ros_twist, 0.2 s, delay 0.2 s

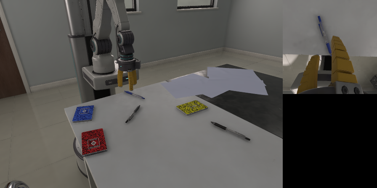R 342 24 795, 0 0 -100, 31 -95 0, 65. Camera 1113 -353 1173, -77 45 -44, 52 85 -3

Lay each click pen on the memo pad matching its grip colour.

twist: {linear: {x: 0.000, y: 0.000, z: 0.000}, angular: {x: 0.00, y: 0.00, z: 0.00}}
gripper: {position: 0.042}
